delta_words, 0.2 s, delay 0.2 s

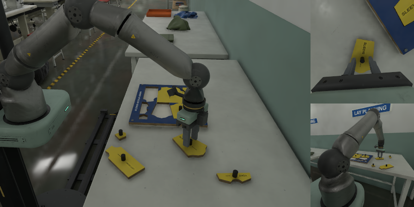R 115 509 662, 0 100 0, 64 1 77, 38. Base. Camera 541, 0 49 87, 100 0 0

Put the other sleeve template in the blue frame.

R down 6 B500500500
